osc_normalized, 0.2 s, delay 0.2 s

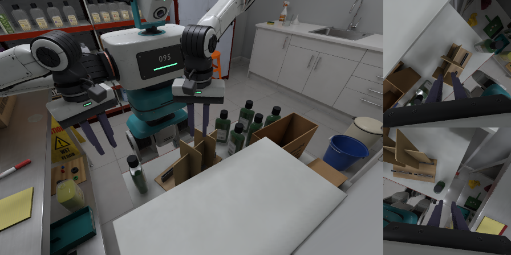R 310 -300 234, 0 0 -100, 20 -98 0, 26. L 416 -50 230, 0 0 -100, -67 -74 0, 26. Base. Camera 729 -293 586, -62 43 -65, 59 81 -2

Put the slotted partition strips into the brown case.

[0.000, 0.000, 0.000, 0.000, 0.000, 0.000, 0.59, -0.003, -0.008, 0.000, 0.002, 0.000, -0.354, 0.59, 0.000, 0.000, 0.000]
